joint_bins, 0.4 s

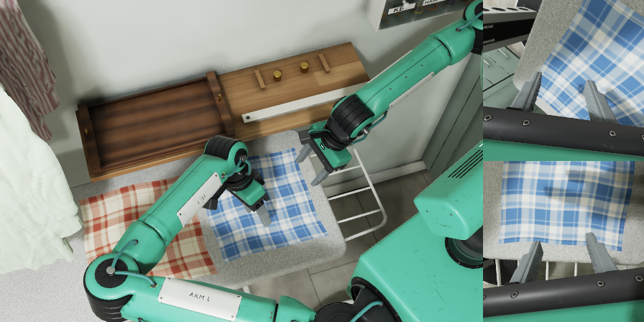R joints 90 36 -100 126 -104 60 9, 452 -22 986, 12 38 -92, 99 -12 8, 58. L joints 89 42 -100 113 -70 82 -19, 439 141 970, -39 -13 -91, 92 4 -40, 58. Torso joints 674. Base. Camera -41 532 2311, 40 -29 -87, -59 -81 0

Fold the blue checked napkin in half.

124 123 125 124 120 124 151 130 141 116 111 128 88 139 115 134 129 128 128 128
